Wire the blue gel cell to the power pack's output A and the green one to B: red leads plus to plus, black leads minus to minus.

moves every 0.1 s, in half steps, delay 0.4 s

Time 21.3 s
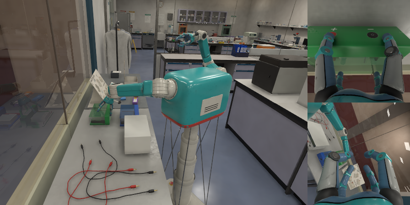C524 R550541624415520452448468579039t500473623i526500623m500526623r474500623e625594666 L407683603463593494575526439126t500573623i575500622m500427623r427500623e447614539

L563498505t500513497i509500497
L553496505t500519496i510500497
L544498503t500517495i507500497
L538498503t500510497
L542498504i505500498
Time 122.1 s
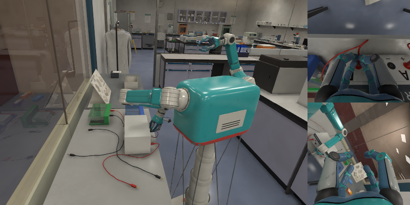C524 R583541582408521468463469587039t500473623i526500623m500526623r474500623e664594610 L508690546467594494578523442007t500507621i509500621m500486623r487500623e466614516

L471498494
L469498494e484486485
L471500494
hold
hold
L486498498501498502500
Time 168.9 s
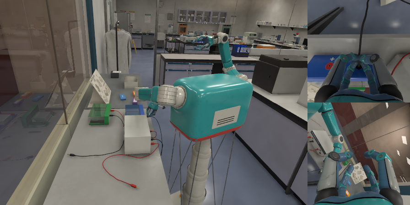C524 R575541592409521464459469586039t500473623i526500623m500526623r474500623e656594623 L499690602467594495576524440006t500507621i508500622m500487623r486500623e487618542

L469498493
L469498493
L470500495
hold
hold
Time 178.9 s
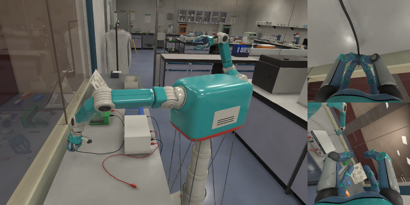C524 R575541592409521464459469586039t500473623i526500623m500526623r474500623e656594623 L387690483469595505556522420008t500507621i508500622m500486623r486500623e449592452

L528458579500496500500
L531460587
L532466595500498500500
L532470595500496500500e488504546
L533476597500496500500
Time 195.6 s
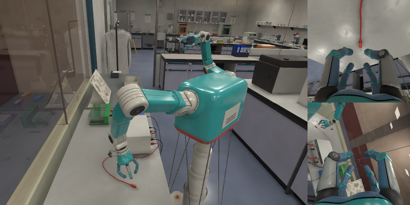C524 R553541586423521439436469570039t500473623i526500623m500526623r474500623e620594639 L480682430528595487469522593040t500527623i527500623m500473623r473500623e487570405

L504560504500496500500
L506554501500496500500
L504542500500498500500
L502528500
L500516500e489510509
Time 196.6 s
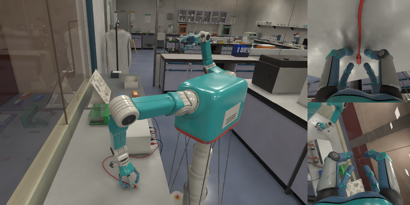C524 R553541586423521439436469570039t500473623i526500623m500526623r474500623e620594639 L481700431528595488466522592039t500525623i526500623m500473623r473500623e478583410

Lt500496500m500504500r505500500
L504504498t500496500i496500500m500505500r505500500
Lt500496500i495500500r505500500
Lm500505500r505500500
L504504498t500497501i496500501m500505500r505500500
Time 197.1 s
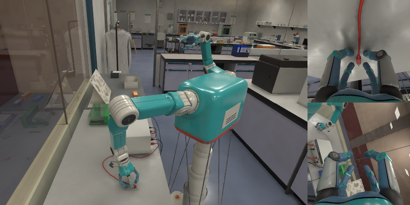C524 R553541586423521439436469570039t500473623i526500623m500526623r474500623e620594639 L481700431528595488466521592033t500522623i523500623m500475623r476500623e478583410

Lt500497501i496500501m500505500r505500500
Lt500497501i497500501m500505500r505500500
Lt500497501i496500501m500505500r505500500
Lt500497501i496500501m500500499r500500499
Lt500498498i495500497m500507496r508500496
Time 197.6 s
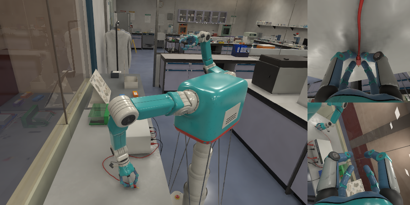C524 R553541586423521439436469570039t500473623i526500623m500526623r474500623e620594639 L481701432528595488466522592019t500515622i515500622m500482623r483500623e478584410

Lt500487492i481500488m500522488r522500487
Lt500479486i471500478m500532479r533500478
L504490498t500478485i469500475m500534476r534500475
L504478498m500533475
L502468498t500484489i474500480m500530478r531500477
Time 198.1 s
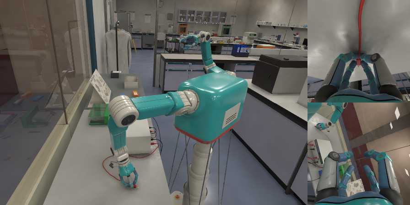C524 R553541586423521439436469570039t500473623i526500623m500526623r474500623e620594639 L481701432528595488466522592014t500511623i511500624m500484623r485500623e478584410

L500462500t500488493i479500486m500525484r526500484
L500464500
L500468500
L500480500t500488492i479500485r526500483
hold
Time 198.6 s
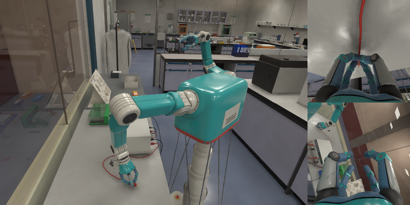C524 R553541586423521439436469570039t500473623i526500623m500526623r474500623e620594639 L482696431528595488466522592007t500507620i508500621m500486623r487500623e479581409

hold
hold
L501484512500502500500
L503468528500508500500
L502454548500518500500
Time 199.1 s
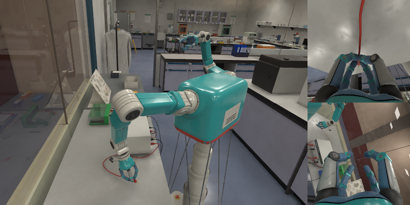C524 R553541586423521439436469570039t500473623i526500623m500526623r474500623e620594639 L482691431528595488466522592007t500507621i508500622m500486623r487500624e482577407

L504446564500526500500
L503444576500534500500
L503450580502536498500
L503466556500526500500
L503482528500514500500
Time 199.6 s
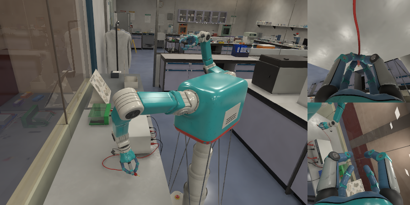C524 R553541586423521439436469570039t500473623i526500623m500526623r474500623e620594639 L482684439527595485475522594007t500507621i508500622m500486623r487500624e483575407

L503490514500508500500
L501492512500508500500e498520496
L501494514500510500500e499528490
L503492514500508498500e501532488
L503488516502508500500e505540486
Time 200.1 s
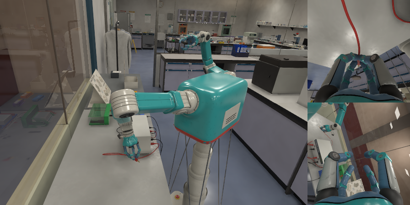C524 R553541586423521439436469570039t500473623i526500623m500526623r474500623e620594639 L482675454523595479498522598007t500507621i508500622m500486623r487500624e479577411

L506490518502510500500e505552484
L504492518500510500500e504564482
L499490512e510568479
L499488508500502502500e511550485
L501488510500506502500e504530496
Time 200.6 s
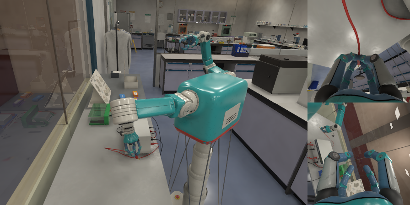C524 R553541586423521439436469570039t500473623i526500623m500526623r474500623e620594639 L483673458522595477505522597007t500507621i508500622m500486623r487500624e479583409

L501490514500508502500e495522507
L505482530500516500500e486538517
L509466559500534500500e466566547
L516456583500550500500
L519452595500556502500e442568608
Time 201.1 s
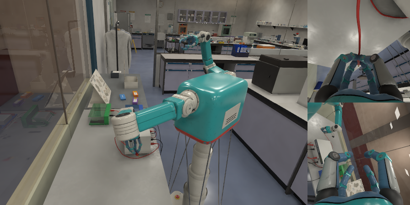C524 R553541586423521439436469570039t500473623i526500623m500526623r474500623e620594639 L483671461520595476510522597007t500507621i508500622m500486623r487500624e481597405

L523458594500556500500e441534622
L529464594500558500500e444506632
L535472593500558500500e455492641
L541482595502558500500e467482642
L547490592502558500500e478474639
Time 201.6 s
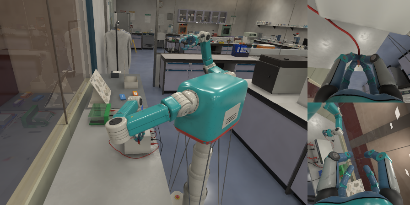C524 R553541586423521439436469570039t500473623i526500623m500526623r474500623e620594639 L486661481509595471547522586007t500507621i508500622m500486623r487500624e470613422

L552496590502556500500e493468639
L556504587500554500500e505462638
L560510583500552500500t500486490i477500483m500527482r528500481e516458631
L558516583502550500500t500484489i474500480m500530479r531500478e529456624
L554520583502548500500t500482487i472500477m500532476r533500475e541466615
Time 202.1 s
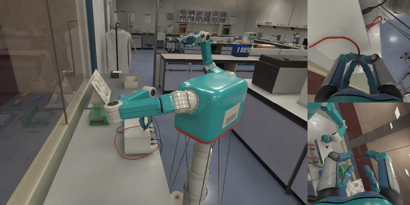C524 R553541586423521439436469570039t500473623i526500623m500526623r474500623e621594639 L495657504494595469582522553007t500507621i508500622m500486623r487500624e459611460

L548522582502542500500t500481486i471500476m500533474r534500473e545490596
L537524577502536498500e543506574
L526522566500528498500t500486490i476500482m500528481r529500480
L517516551500520500500t500488492i479500485m500525484r526500483
L511510533502512500500
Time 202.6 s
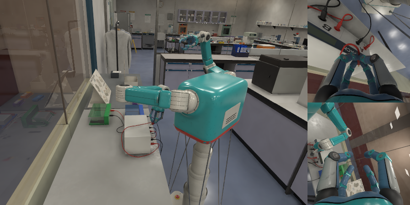C524 R553541586423521439436469570039t500473623i526500623m500526623r474500623e621593639 L510661528480595476597522507007t500507621i508500622m500486623r487500624e466600496

L505504516
hold
hold
L502496498
hold
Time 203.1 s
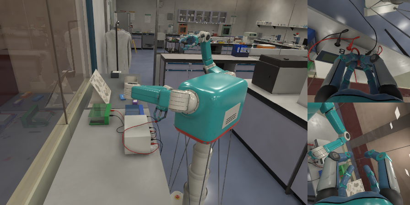C524 R553541586423521439436469570039t500473623i526500623m500526623r474500623e620594639 L516667545475595481596522484007t500507621i508500622m500486623r487500624e475602510

hold
L502496498
hold
hold
L498476498
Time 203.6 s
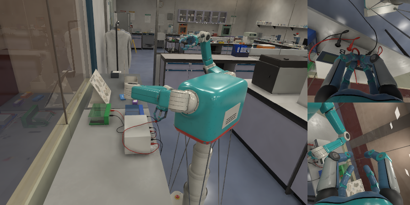C524 R553541586423521439436469570039t500473623i526500623m500526623r474500623e620594639 L516667545475595482596522484007t500507621i508500622m500486623r487500624e475602510

L491452495500498500500e491456495
L477432488500494500500e485428485
L462420481500490500500
L447416469500488500500
L438418457498486500500e465424429
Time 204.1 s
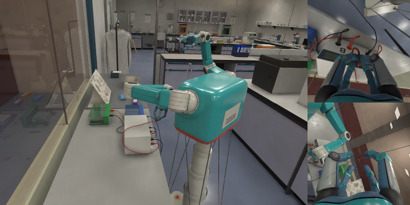C524 R553541586423521439436469570039t500473623i526500623m500526623r474500623e620594639 L516663545476595481596522484007t500507621i508500622m500486623r487500624e474601510

L443426453498484500500t500486491i477500484m500527482r528500481e473424428
L454434454500484500500t500487492i479500485m500526484r526500483
L468450459500486500500
L481466466498490500500i478500485
L492480481498494502500
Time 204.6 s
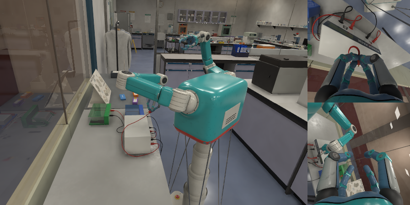C524 R552541586423521439436469570039t500473623i526500623m500526623r474500623e620594639 L503642537478595479598522495007t500507621i508500622m500486623r487500624e467582498

hold
hold
hold
hold
hold
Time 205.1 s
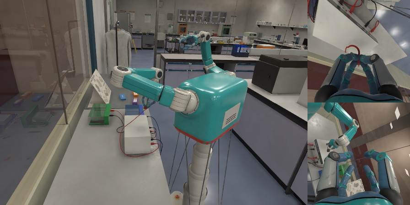C524 R553541586423521439436469570039t500473623i526500623m500526623r474500623e620594639 L497633529480595477597522504007t500507621i508500622m500486624r487500624e463573485

hold
L500500500
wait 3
L502496498 B497500504
B487500514
B473499529
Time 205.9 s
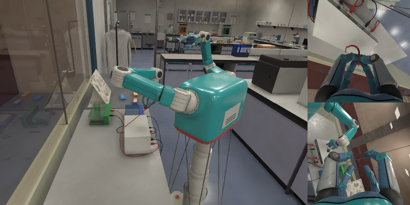C524 R553541586423521439436469570039t500473623i526500623m500526623r474500623e620594639 L496633529479595476597522504007t500507621i508500622m500486624r487500624e463573485

B460499543
R509494487 L507494490 B451500553
B444500564
B441500573
L500498498500498500500 B442501576
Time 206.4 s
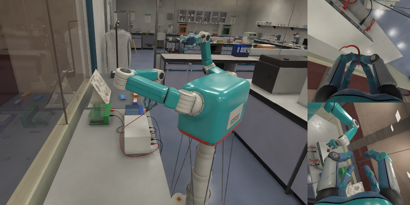C524 R554541579427521435432469567039t500473623i526500623m500526623r474500623e620594636 L501633519481595475597522509007t500507621i508500622m500486624r487500624e469573476

B448502574
B456503572
L497500504 B467504564
B481504550
hold
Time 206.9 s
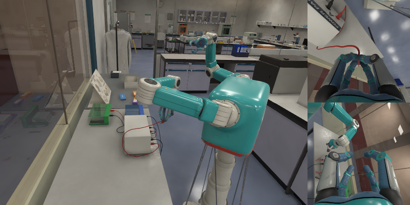C524 R568541553439521424422468554039t500473623i526500623m500526623r474500623e622594622 L526633485485595473594522526007t500507621i508500622m500486624r487500624e500573439

hold
R499498504 L499498504
R510496501 L505496503500502500500
hold
hold
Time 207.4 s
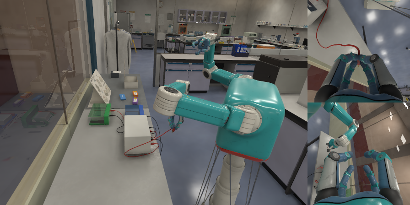C524 R568541540449521417416469544039t500473623i526500623m500526623r474500623e615594614 L535633468489595471590522538007t500507621i508500622m500486624r487500624e519573416

L498498499
hold
hold
hold
B500500500
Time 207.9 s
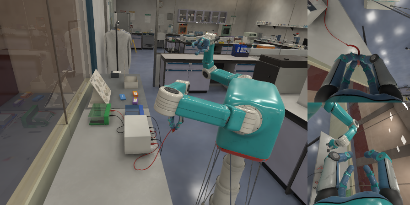C524 R568541540449521416416469544039t500473623i526500623m500526623r474500623e613594614 L535633468489595471590522538007t500507621i508500622m500486624r487500624e520573415

hold
hold
hold
hold
hold
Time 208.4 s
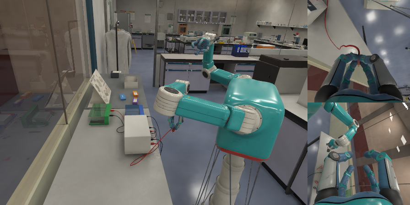C524 R568541541449521416416469544039t500473623i526500623m500526623r474500623e613594614 L535633468489595471590522538007t500507621i508500622m500486624r487500624e519573415

L499516510500504500500
L500536523500510500500
L508556533500514500500
L514572539502514501500
L521584543502514501500
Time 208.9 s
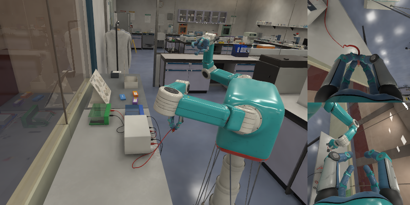C524 R568541541449521416416469544039t500473623i526500623m500526623r474500623e613594614 L535633468489595471590522537007t500507621i508500622m500486624r487500624e520573415

L528588543500514500500t500485489i475500481m500529479r530500479
L531584539500514500500t500486490i477500483m500527481r528500481
L530572533502514501500t500484488i474500480m500530478r531500478
L527554524502514501500t500482487i471500477m500533475r534500475
L523538515502512501500t500483488i473500479m500531477r532500477
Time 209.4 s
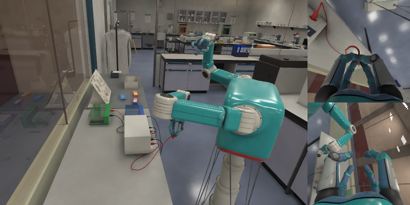C524 R568541540449521416416469544039t500473623i526500623m500526623r474500623e613594614 L538653478486595472594522526007t500507621i508500622m500486624r487500624e518584427

L515518506t500487492i478500485m500526483r527500483
Lt500487491r527500482
hold
hold
hold
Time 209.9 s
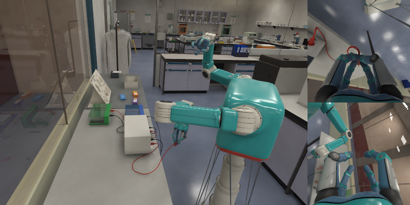C524 R568541541449521416416469544039t500473623i526500623m500526623r474500623e613594614 L545669485482595475596522514007t500507621i508500622m500486624r487500624e520597439

hold
B503500496
B509500487
B516500473
L497500503 B522499458
B529497446
R503498503 L502498502 B536495439
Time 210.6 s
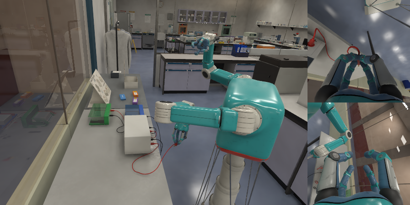C524 R568541541449521416416468544039t500473623i526500623m500526623r474500623e613594614 L545669485482595475596522514007t500507621i508500622m500486624r487500624e519597439

B541494435
B546492433
R500498502 B549490435
B551488441
B551486445
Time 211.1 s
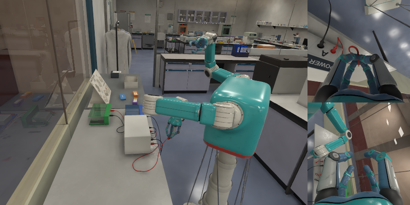C524 R566541554437521425423468555039t500473623i526500623m500526623r474500623e621594621 L534669503478595478598522500007t500507621i508500622m500486624r487500624e502597462

B551484444
B551482447
B548480451
B544479455
B539477463
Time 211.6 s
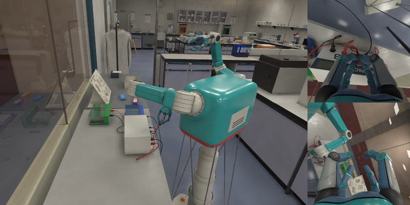C524 R567541583417521447444469576039t500473623i526500623m500526623r474500623e640594630 L522669544473595485593522470007t500507621i508500622m500486624r487500624e479597514

B534475472
B527474481
B519473491
B512471502
B505470513
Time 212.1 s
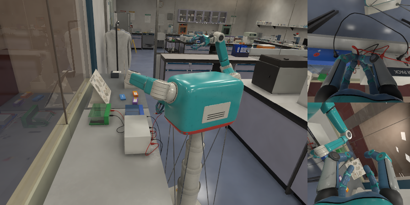C524 R573541609407521470465469588039t500473623i526500623m500526623r474500623e655594635 L519669583470595493582522448007t500507621i508500622m500486624r487500624e470597564

hold
hold
hold
hold
hold
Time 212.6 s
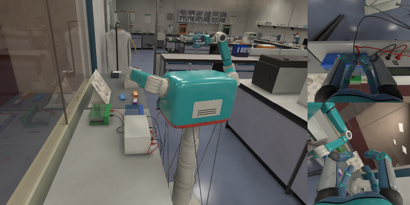C524 R576541620404521480474469591039t500473623i526500623m500526623r474500623e660594637 L520669599470595496577522440007t500507621i508500622m500486624r487500624e469597584

hold
hold
hold
hold
B500500500
